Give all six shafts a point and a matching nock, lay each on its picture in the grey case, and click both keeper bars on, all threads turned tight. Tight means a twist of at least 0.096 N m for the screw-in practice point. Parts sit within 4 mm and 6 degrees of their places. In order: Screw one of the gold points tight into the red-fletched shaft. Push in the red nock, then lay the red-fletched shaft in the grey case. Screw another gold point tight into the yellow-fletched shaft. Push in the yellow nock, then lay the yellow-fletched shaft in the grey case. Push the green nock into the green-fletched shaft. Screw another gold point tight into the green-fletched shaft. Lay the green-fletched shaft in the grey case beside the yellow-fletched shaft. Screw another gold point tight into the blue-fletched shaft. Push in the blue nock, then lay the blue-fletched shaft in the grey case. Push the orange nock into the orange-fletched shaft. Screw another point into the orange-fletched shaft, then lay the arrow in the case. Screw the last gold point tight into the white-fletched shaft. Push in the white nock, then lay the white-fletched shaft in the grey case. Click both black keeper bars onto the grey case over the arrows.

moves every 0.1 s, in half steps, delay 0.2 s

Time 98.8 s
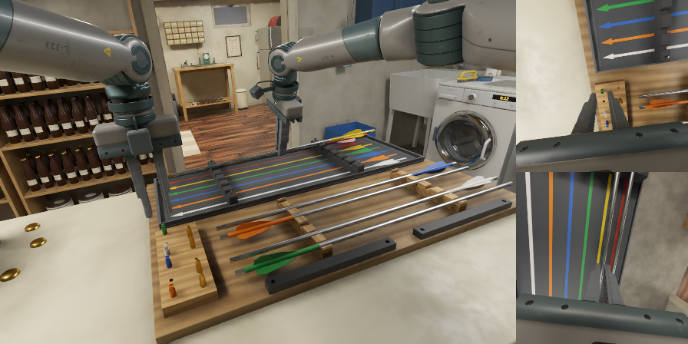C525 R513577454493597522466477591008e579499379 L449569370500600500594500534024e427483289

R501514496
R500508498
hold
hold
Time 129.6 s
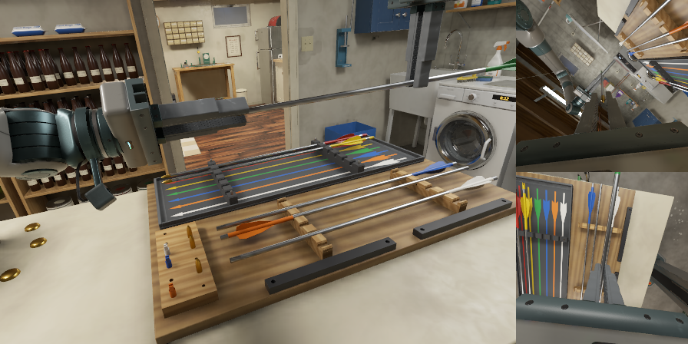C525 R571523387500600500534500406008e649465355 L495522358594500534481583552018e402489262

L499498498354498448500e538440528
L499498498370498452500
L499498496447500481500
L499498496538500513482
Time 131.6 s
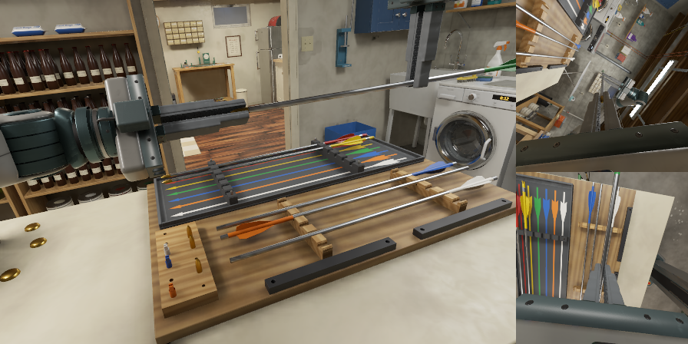C525 R571523387500600499535499406008e650465355 L495522358594500535482416551008e398515257

L501498496646502552500
L501498496646502552500
L499498498646500552500
L499500498648500553500
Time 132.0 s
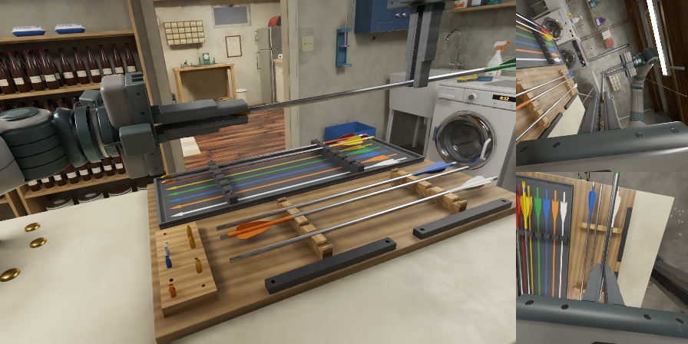C525 R571523387500600499535499406008e649465355 L495522358594500534511406469008e399527256

L499500498648500553500e527572509
L499498498640500551500
L499498496600500537500
L501498496
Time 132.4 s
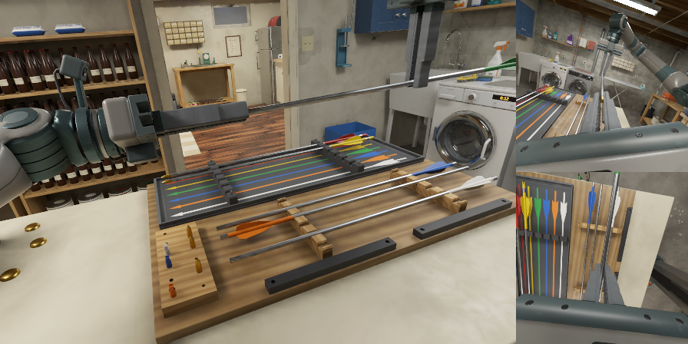C525 R571523387500600499535499406008e649465355 L495522359594500535533467412008e403540257

hold
hold
hold
hold
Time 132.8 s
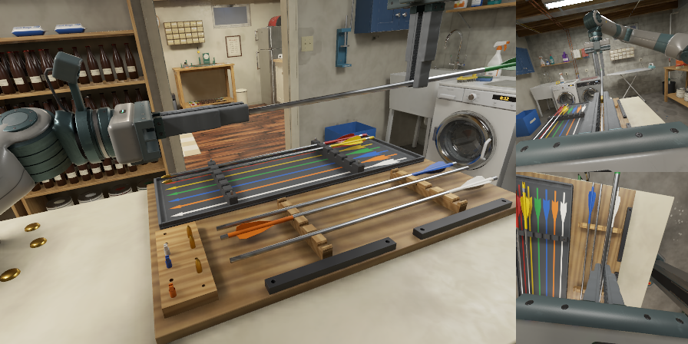C525 R571523387500600499534499406008e649465355 L495522359594500535535502406008e405545258

L499498496454502485510
L499498496407502467500
L499496498371500454500
L499498498358500449500e476430496
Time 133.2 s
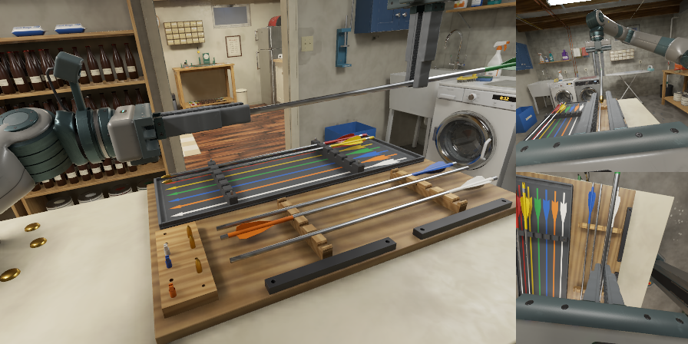C525 R571523387500600499534499406008e649465355 L495522358594500534534489407018e405545258

L499498498354498448500
L499498498352498447500
L499498498352498447500
L499498496354500448500
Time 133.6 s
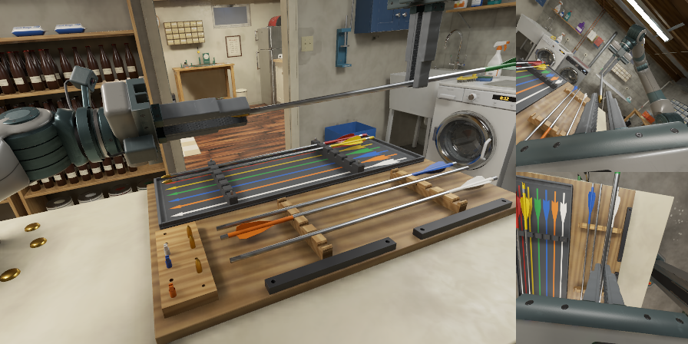C525 R571523387501600499534499406008e649465355 L495522359594500534519418447018e401534257

L499498498354500448500
L499498498354500448500e495428505
L499498498352498447500
L499498496352498447500
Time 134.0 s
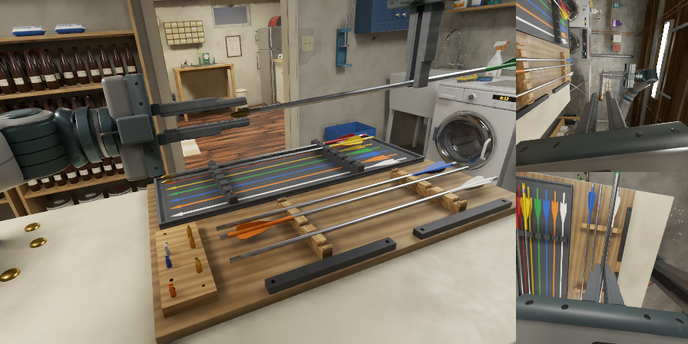C525 R571523387501600499534499406008e649465355 L495522359594500534490404528018e399523257

Re496500501 L499498496354500448500e503424511
L499498496354500448500
L500498498354500448500
L499498498354500448500
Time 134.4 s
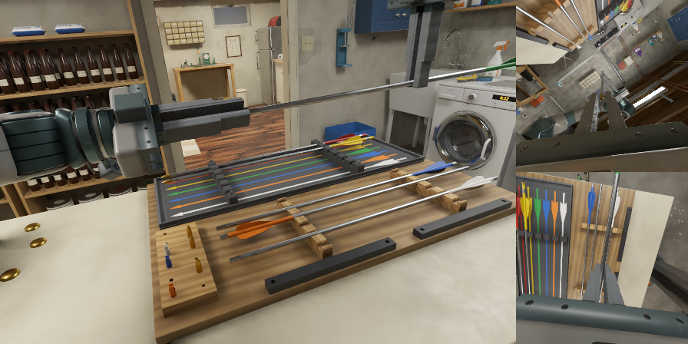C525 R571523387500600499534499406008e649464355 L495522358594500534468464588018e398510257

L500498498354500448500
L499498498354500448500e521428522
L501498496354500448500
L499498498352500447500
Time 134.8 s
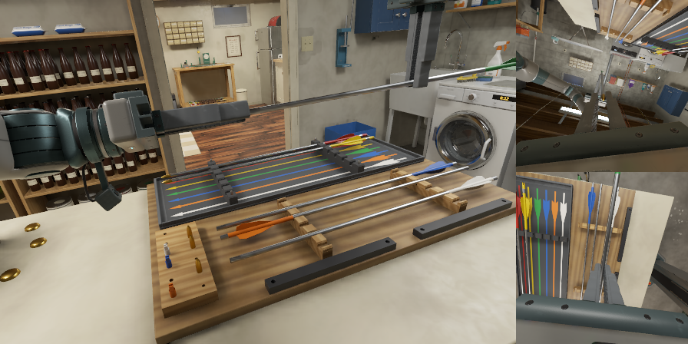C525 R571523387501600499534499406008e649464355 L495522358594500534470550581018e400498259

L501498496352500447500e531430524
L499498498354500448500
L499498498366500451500
L499498498375498455500e535444525
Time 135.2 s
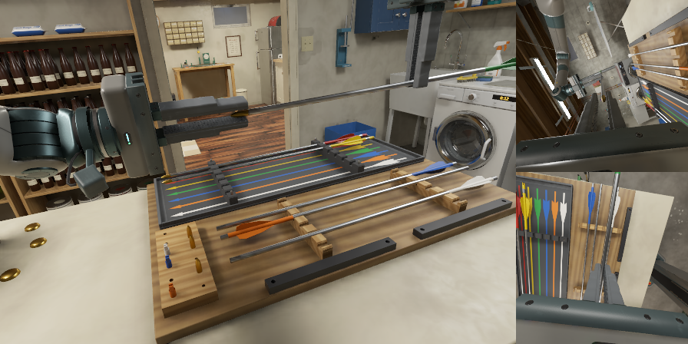C525 R571523387501600499534499406008e649464355 L495522358594500534495599513018e404487263

Le533452525
L501498496502500500500
L501498496578500527482e490522498
R499498496 L499498498625500545500
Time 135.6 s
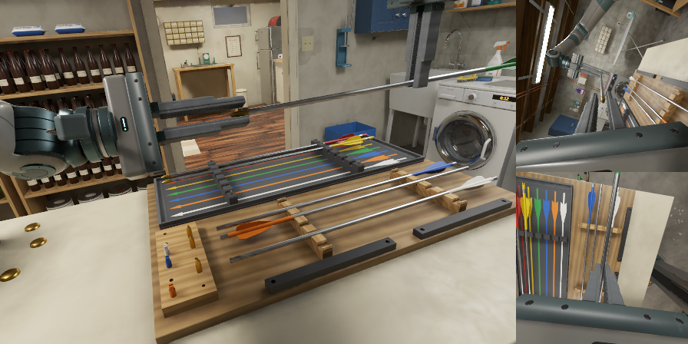C525 R571523387501600499534499406008e649464355 L495522359594501534517587453018e409477266

L497498497642500551500
L499498496647500555500
L499498496647500555500e473564483
L501498496647500555500
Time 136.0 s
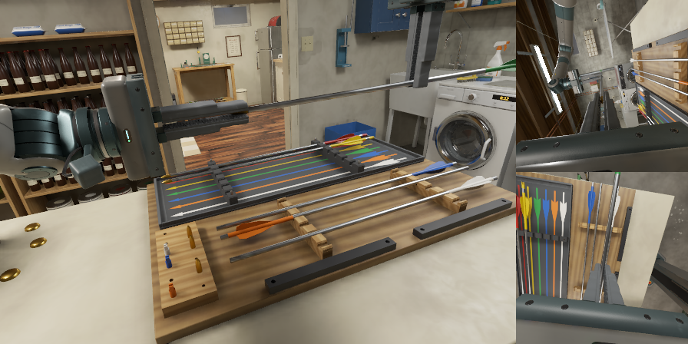C525 R571523387500600499534499406008e650465355 L495522359594500535493598518007e406482264

R501498496501500496500 L501498496647500555500
L499498498647500555500
L499498498647500555500
L499498498645500554500e488572491
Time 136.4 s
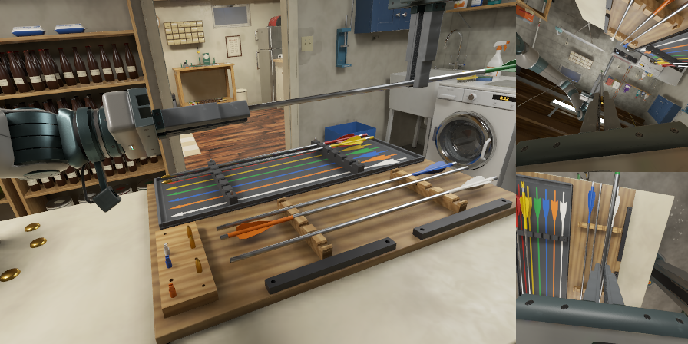C525 R571523387500600499534499406008e650465355 L495522359594500535469546583007e401493261

L499498496646500552500
Re491496504 L501498496646500552500e495568495
R500498498 L501498496648502553500
L501498496648502553500
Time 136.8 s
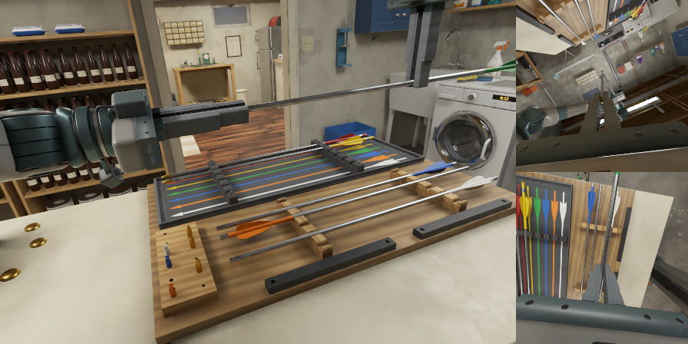C525 R571523386501600499535499406008e649464355 L495522359594500535469459586007e398505258

L499498498648502553500
L499498496646500552500
L499498496646500552500
L499498496648500553500e512570503
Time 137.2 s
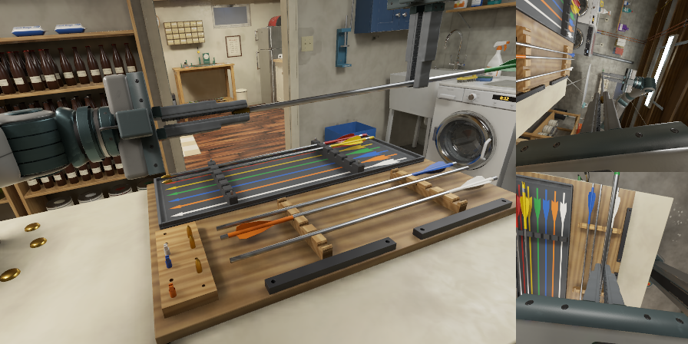C525 R571523387501600499535499406008e649464355 L495522359594500534492403523007e398516257

L499498496648502553500
L499498496647502555500
L499498496645502554500
L499498498646502552500
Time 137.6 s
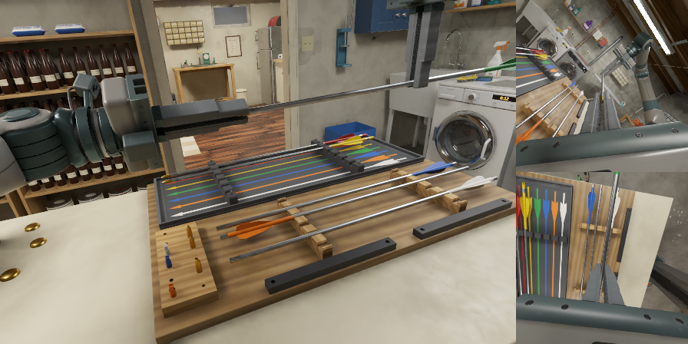C525 R571523387501600499535499406008e649464355 L495522359594500535521420443007e399528256

L499500498625502545500
L499500498582500528500
L499498496540500514500
L499498496
